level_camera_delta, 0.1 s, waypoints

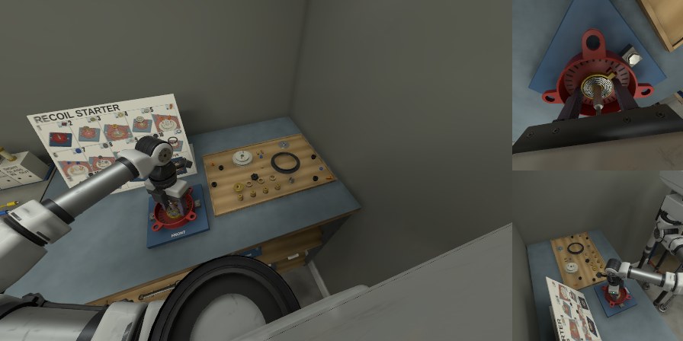R -265 531 287, -6 98 -18, 96 1 -29, 55. Base. Camera 571, 0 76 65, 100 0 0

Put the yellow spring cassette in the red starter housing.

R500502500500500500488 B500500500
